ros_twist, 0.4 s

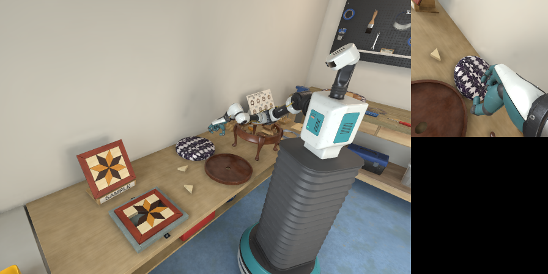R 403 -435 202, 0 0 -100, 76 -65 0, 25, tips 17 19 107, 17 74 108, 7 43 74, -10 40 66, -22 39 59. Base. Camera 903 748 884, -30 -82 -48, -95 30 7

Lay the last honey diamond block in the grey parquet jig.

twist: {linear: {x: -0.001, y: -0.001, z: 0.000}, angular: {x: 0.00, y: 0.00, z: 0.00}}
gripper: {position: 0.025}
thumb: {thumb_x: 0.000, thumb_y: 0.000, thumb_z: 0.000}
index: {index_x: 0.000, index_y: 0.000, index_z: 0.000}
middle: {middle_x: 0.000, middle_y: 0.000, middle_z: 0.000}
ring: {ring_x: 0.000, ring_y: 0.000, ring_z: 0.000}
little: {little_x: 0.000, little_y: 0.000, little_z: 0.000}
cmd_vel: {linear: {x: -0.187, y: -0.084}, angular: {z: -0.265}}
